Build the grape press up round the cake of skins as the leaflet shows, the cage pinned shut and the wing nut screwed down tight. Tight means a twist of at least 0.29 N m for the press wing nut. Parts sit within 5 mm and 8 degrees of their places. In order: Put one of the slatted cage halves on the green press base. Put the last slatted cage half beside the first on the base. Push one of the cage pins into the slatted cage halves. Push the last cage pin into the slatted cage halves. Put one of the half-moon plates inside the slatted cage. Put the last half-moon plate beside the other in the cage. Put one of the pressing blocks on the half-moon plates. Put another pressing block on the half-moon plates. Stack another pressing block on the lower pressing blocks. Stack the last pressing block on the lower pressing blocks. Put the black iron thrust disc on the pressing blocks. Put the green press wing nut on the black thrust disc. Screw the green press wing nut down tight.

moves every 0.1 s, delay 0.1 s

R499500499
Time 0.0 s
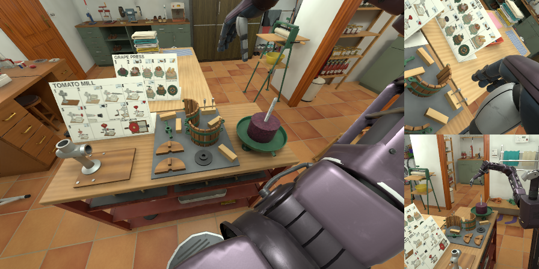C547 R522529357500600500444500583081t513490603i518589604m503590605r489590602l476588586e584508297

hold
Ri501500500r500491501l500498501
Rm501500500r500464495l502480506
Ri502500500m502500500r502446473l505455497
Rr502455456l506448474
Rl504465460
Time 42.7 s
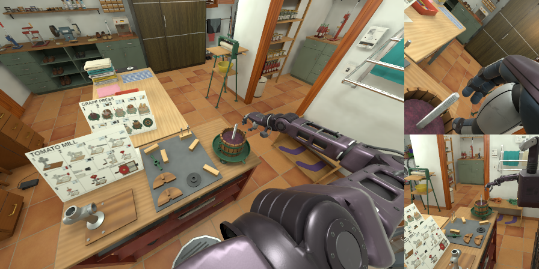C547 R557616373485594529451467581026t513520604i520559605m505558605r492534555l482533550e604568283

hold
B501498502
B504491511
B509479525
R500501503 B514468540
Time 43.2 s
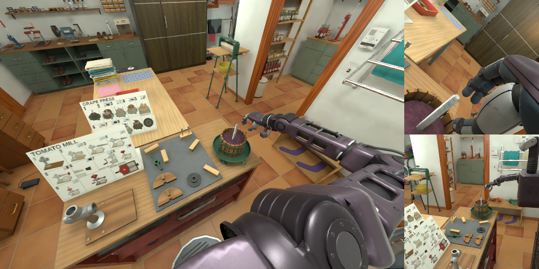C547 R558615374485594530451467581026t513520604i520559605m505558605r492534555l482533550e605568288

B518460550
B520456555
B519457553
B517463545
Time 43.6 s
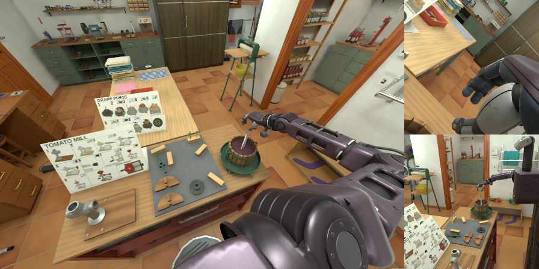C547 R557616374484594529451467581026t513520604i520559605m505558605r492534555l482533550e603568287

B512473533
B507485518
hold
hold
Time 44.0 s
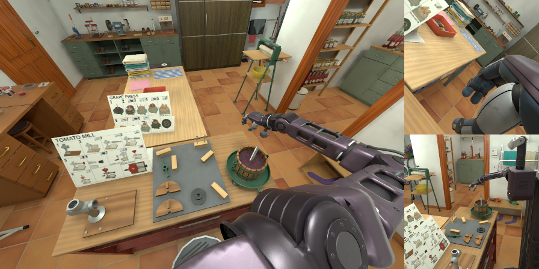C548 R557616372485595529451467581026t513520604i520559605m505558605r492534555l482533550e603568281

hold
hold
R500502502
hold
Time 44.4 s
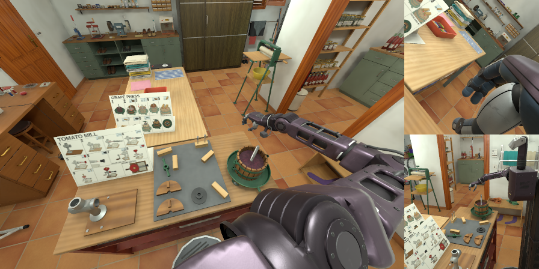C547 R558615373485594529451467581026t513520604i520559605m505558605r492534555l482533550e604568284

hold
hold
R487506503500501499500e495506509
R475514510499501498500e489515518
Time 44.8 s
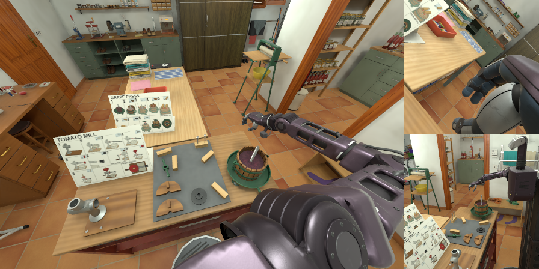C547 R556617374485595529452467581026t513520604i520559605m505558605r492534555l482533550e603569285

R463520516499501496500e483518528
R459523518498501495500e480513534
R459522518499501494500e477513534
R463521517499501493500e472524529
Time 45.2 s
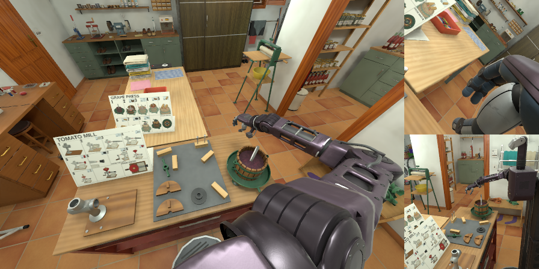C547 R544624379490596527451472582026t513520604i520559605m505558605r492534555l482533550e596575296

R462522517498500492500e466537523
R458525519497500490500
R453528522497499488500
R451529524497499486500
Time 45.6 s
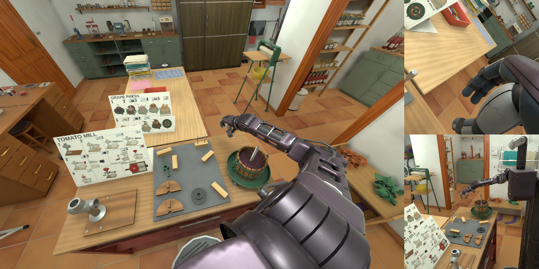C547 R529634387502597524448480583026t513520604i520559605m505558605r492534555l482533550e579591306

R450530524497498485500
R452530523497499485500
R457529520497499486500
R468529514498499490500
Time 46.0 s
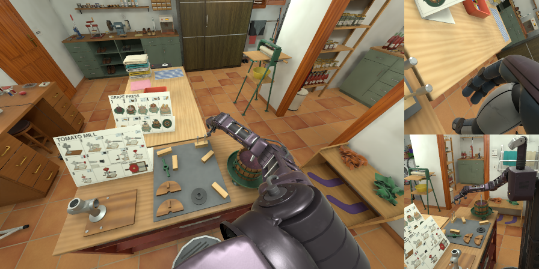C547 R509647397523595520444496583026t513520604i520559605m505558605r492534555l482533550e552598316

R482526507499499494500
R493517501
hold
R500501498501500500500
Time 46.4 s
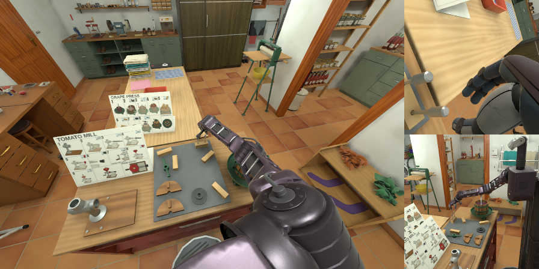C547 R505654400528594519444500583026t513520604i520559605m505558605r492534555l482533550e543599318

hold
hold
R499499498
hold
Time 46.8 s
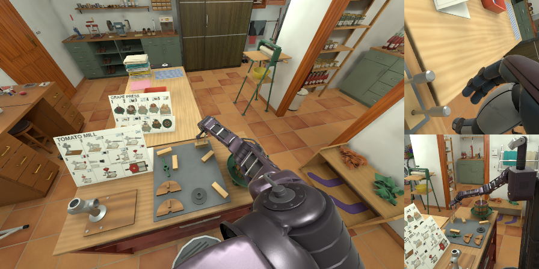C547 R505654400528594520444500583026t513520604i520559605m505558605r492534555l482533550e543599318

R500501498
R501509498
R501518498
R501521498
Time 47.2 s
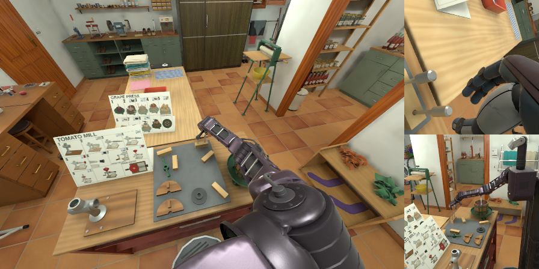C547 R505656399528594519444500583026t513520604i520559605m505558605r492534555l482533550e542600317

R500519498
R499511499
R500504499
hold
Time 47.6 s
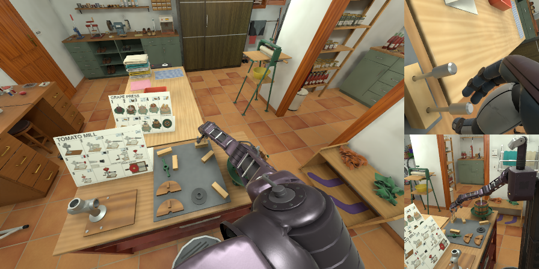C547 R505663399528594519444500583026t513520604i520559605m505558605r492534555l482533550e539601317

R500499498t500505500i500494500m500495500
hold
Ri500494500
Rt500504500i500494500m500495500
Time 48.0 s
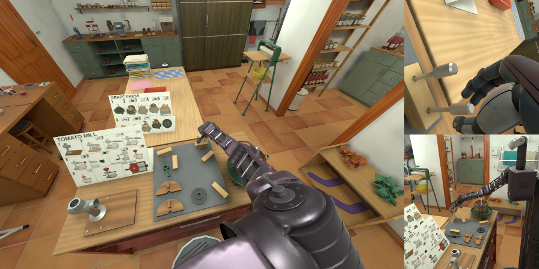C547 R505663399528594519444500583017t513524604i520553606m505554605r492534555l482533550e539601317

Rt500504500i500494500m500495500
Ri500494500
Rt499504500i500494500m500495500
Rt500499500i500499499m500495500
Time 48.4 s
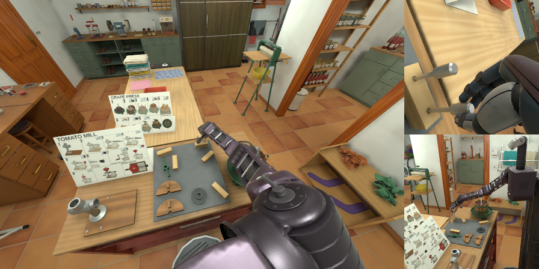C547 R505663399528594519444500583010t513527605i520548606m505549605r492534555l482533550e539601317

Rm500495500
Rt501506499i499496499m500499499
Rt501512497i499494499m500499498r500500498l500500498
Rt500509498i499495499m500501499
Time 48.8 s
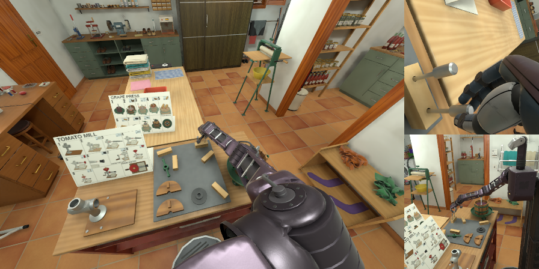C547 R505663399528594519444500583008t513527605i520547606m505548605r492534555l482533550e539601317

Rm500498499r500500497l501500498
Ri499495498l501500498
Rm500497498r500500498
Rr500500498l500500498
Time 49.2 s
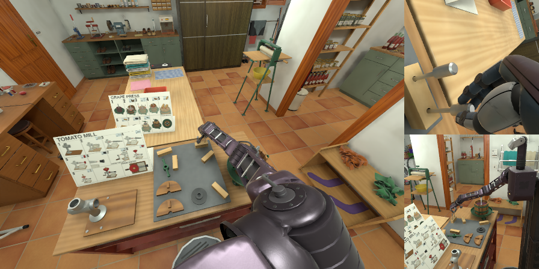C547 R505663399528594519444500583007t512528605i520546606m505548605r492534552l483533547e539601317

hold
hold
hold
Rt502507498m500497499r500501499l500501499
R501498498
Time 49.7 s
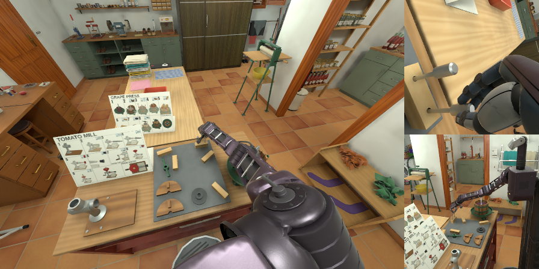C547 R505663399528594519444500583007t512528605i520546606m505548605r492534551l482533546e539601317

hold
hold
hold
R500488498
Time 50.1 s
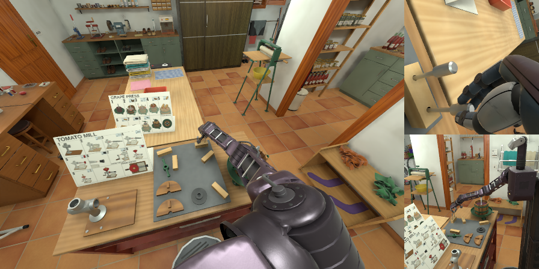C547 R506663399528594519444500583007t513527605i521546606m505548605r492534550l482534545e540601317

R500477498
R501469498500501500500
R504469497
R517469492499502500500r500501499
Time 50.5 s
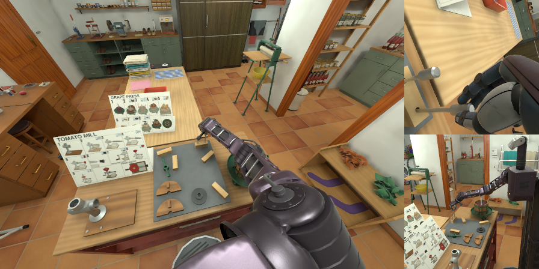C547 R506653399528594519445500583007t513528605i521546606m505548605r492534550l482534545e545600317

R532470486499503500500t501508498i498494498l500501499
R543469482500505500500
R547468480500506500500t501509498m500497499r499501498l500501499
R548467479500506499500t501509497l500501499
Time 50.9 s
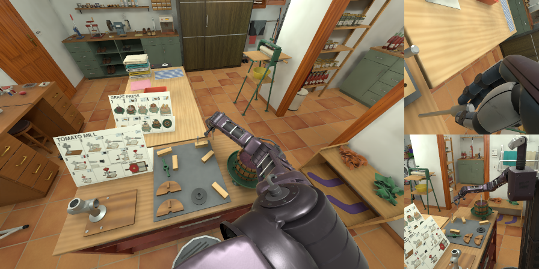C547 R523639392529594517450500587007t513528605i520546606m505548605r492536548l482535544e563596314

R549468479499505500500e552470487
R549468479499506500500
R549470479499506500500
R545476479500505499500
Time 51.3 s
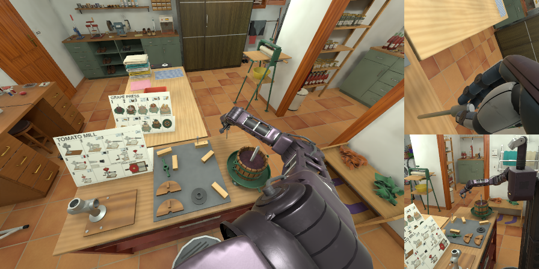C547 R541629385531594515456500590007t513528604i520546606m505548605r491536548l481535543e583583308

R542480481500505499500
R535484483500504500500e526422497
R528488486500504500500e508400510
R523492486499503500500e493407513
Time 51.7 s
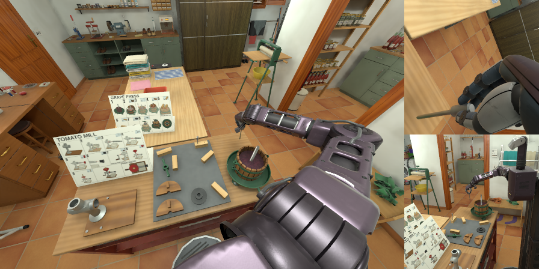C547 R555622379532594514461499592007t513528604i520546606m505548605r491536548l481535543e593554307

R525493487499503500500e491435504
R527493486499503500500
R536495482499505500500
R547496475499506500500
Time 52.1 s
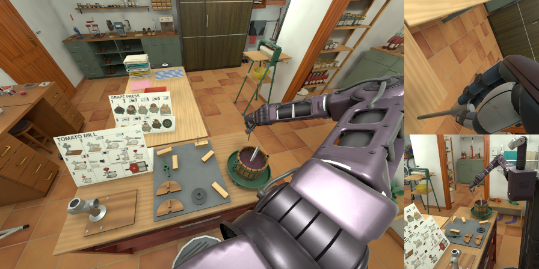C547 R567620373532594512465500594007t513528604i520546606m505548605r491536548l481535543e591534306

R553497471500507500500
R553498470500507500500
R545502474499506499500
R535508478499504499500
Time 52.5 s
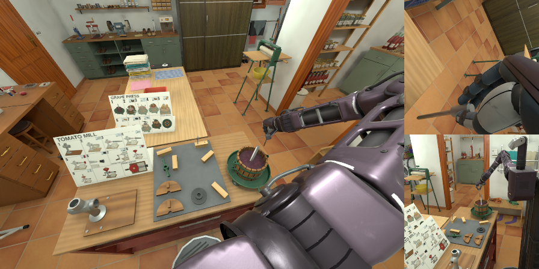C547 R589620362533594509474500597007t513528604i520546606m505548605r491536548l481535543e594526297

R519515484499503499500
R506519490
R499514495
hold
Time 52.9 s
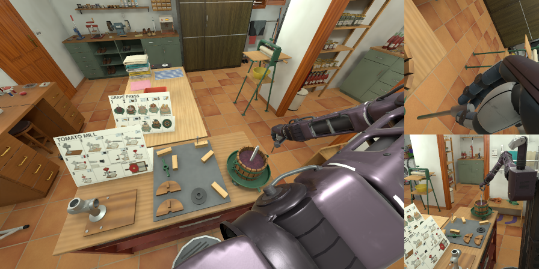C547 R592626358533594507476501597007t513528604i520546606m505548605r491536548l481535543e597530295

R498501499
hold
hold
Rt502508498i499493497m500496498l500500499
hold
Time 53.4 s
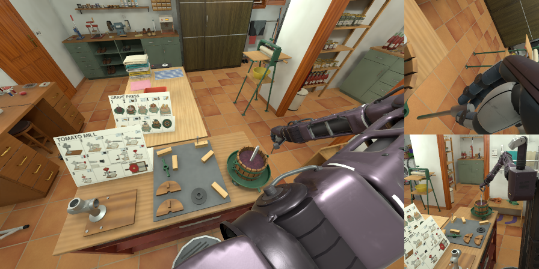C547 R592626358534594507476501597006t513528604i520546606m505548605r491536547l481535543e597530295

R498500501
hold
hold
hold
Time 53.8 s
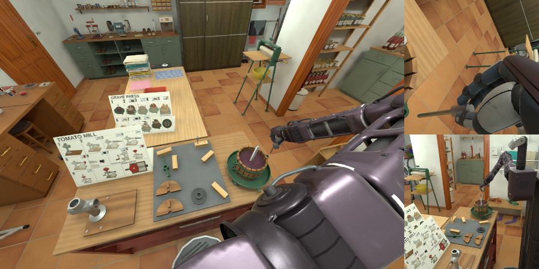C547 R592626358534594507476501597006t513527604i521545605m506548605r491536547l481535542e597531295

R495501497
R490503494
R487504492
R488504492
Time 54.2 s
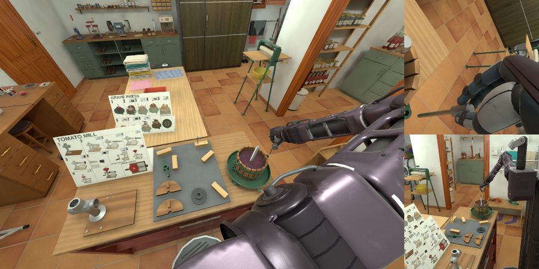C547 R590627357534594507476501597006t513527604i521545605m506548605r491536547l481535542e597531295

hold
R496501498
hold
hold
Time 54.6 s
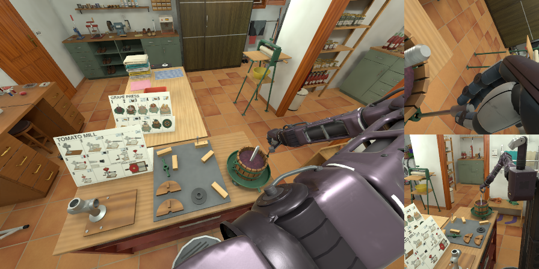C547 R588628356534594507476501597006t513527604i521545605m506548605r491536547l481535542e598532295

hold
R499500500
R500502501
R500504502
R500505502
R500505501
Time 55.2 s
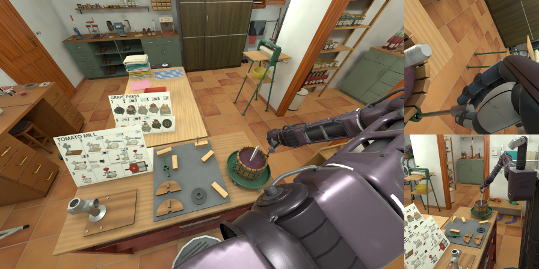C547 R588630356534594507476501597006t513527604i521545605m506548605r491536547l481535542e598533296

R499505501
R499505500
R500505499
R501505499
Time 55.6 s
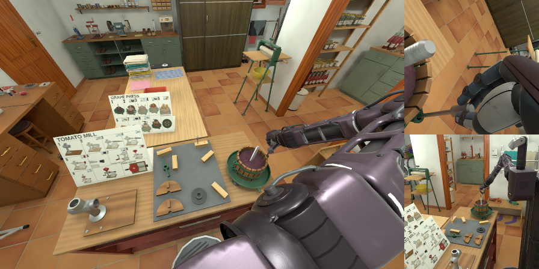C547 R588632356534594507476501597006t513527604i521545605m506548605r491536547l481535542e598535296

R502504499
R503503499
R504503499
R503503499
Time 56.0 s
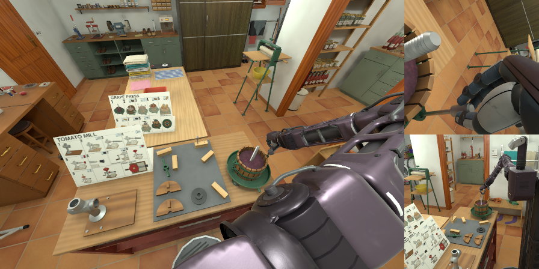C547 R590634356534594507476501597006t513527605i521545605m506548605r491536547l481535542e598537296

hold
Rt502508498i498495498m499498499
Rt502507498i498496499l501499501
Rr500500501
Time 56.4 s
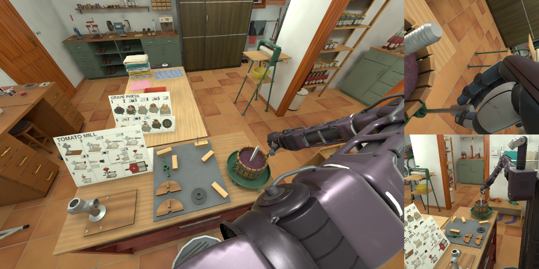C547 R590634356534594507476501597006t513527605i521545605m505548605r491536547l481535542e598537296

R499501500l501499502
R499507500t501506498
R499514500
R499519499
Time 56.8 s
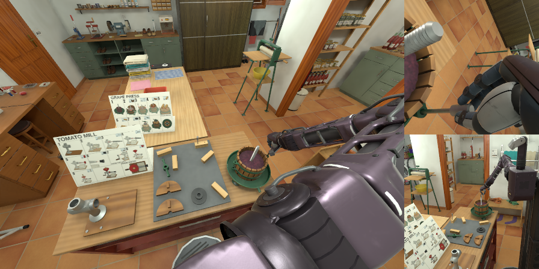C547 R590636356533594507476501597007t514527604i520545606m504548605r491536548l482534544e598539297

R499519500
R499520499
R499519500
R499518500
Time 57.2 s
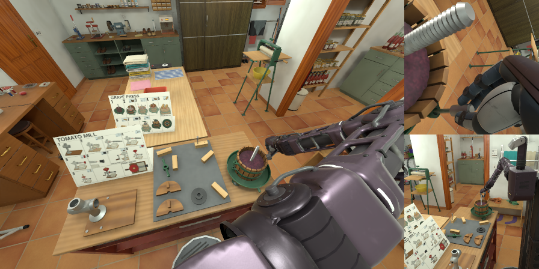C547 R591644356533594507476501597007t514527604i520545606m504548605r491536549l482534544e598546299

R499515500
R500510501
R501505502
R501501502
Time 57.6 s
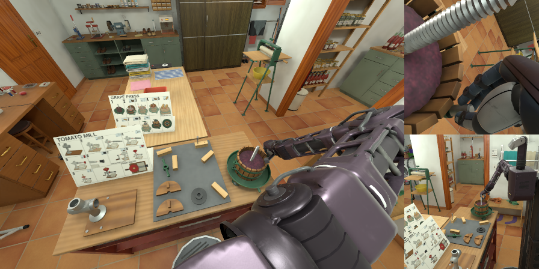C547 R591650357533594507476501597007t514527604i520545606m504548605r491536549l482534544e597550301

Rt500507499m501499500r500499501
hold
hold
hold
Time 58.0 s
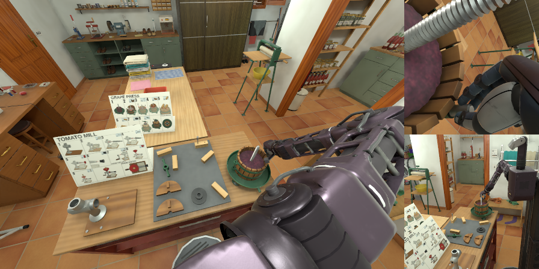C547 R591650357533594507476501597007t513527605i520545606m505548605r491535549l482534545e597550301

Rt500506498i499496498
Rt500503499i500498499m500499499
Rt500499500i500501500m500501500
Rt500498500i500503500m500503500
Rt500496500i500504500m500505500
Rt500494500i501511500m500507500r500500502l500500501
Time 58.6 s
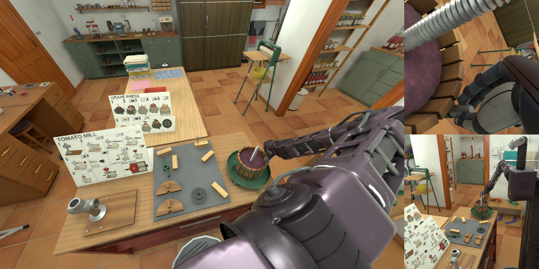C547 R591650357534594507476501597012t513525605i520548605m506551605r491535549l482534545e597550301

Ri500510500m500505500r500498503l500498502
Rt500499500i499506500l501498503
Rt500502500i499501500r500499503
hold
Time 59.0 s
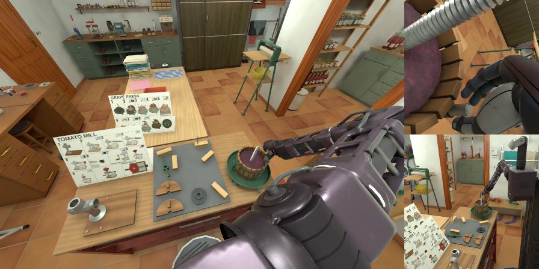C547 R591650357534594507476501597022t513521605i520556605m506556605r491533553l482532547e597550301

Rl500500501
Rr500500502l500500501
Rl500500501
Rl500500501
R499497499
R498488499l500501501
R496478501500499500500t499497500i500503500m500503500
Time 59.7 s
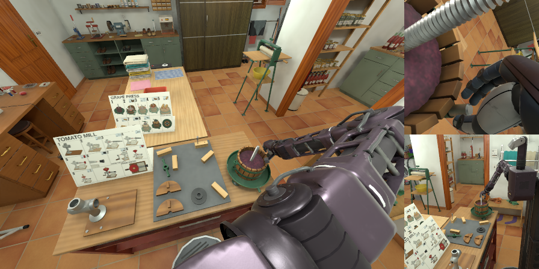C547 R591649357534594507476501597020t513523605i520556605m506556605r491533555l482532549e597549300

R487476507500498500500
R476479515500497500500
R463485524500495500500
R453491529500494500500
